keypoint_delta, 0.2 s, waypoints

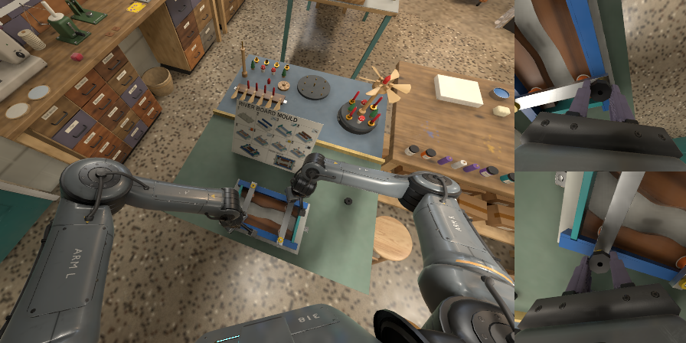R 167 785 198, 0 100 0, -98 0 -18, 34. L -87 784 87, 0 100 0, -72 0 -69, 35. Base. Head -12 67. Camera 1706, 0 92 39, 100 0 0

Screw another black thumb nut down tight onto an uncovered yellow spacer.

R502499499511500497488500503 L500499500489500496511500504 B500500500
